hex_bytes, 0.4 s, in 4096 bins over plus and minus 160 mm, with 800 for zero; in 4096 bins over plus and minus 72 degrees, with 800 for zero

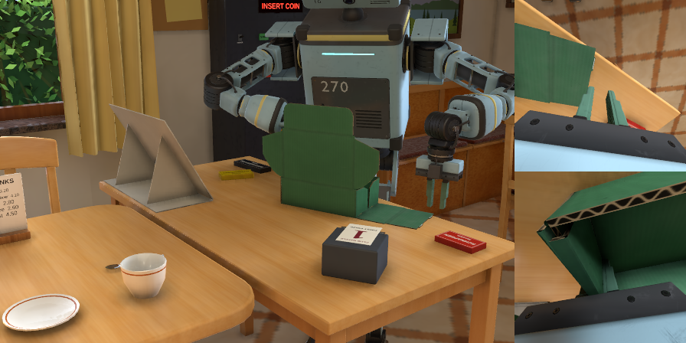R 98 518 1688, -20 94 -29, 82 0 -57, 9. L 472 483 1462, -1 100 0, 83 1 -56, 23. Base. Camera 541, 0 26 97, 100 1 0

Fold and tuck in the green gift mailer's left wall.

800800800800800800EAF8028007F98017FE7FDD8D800800800
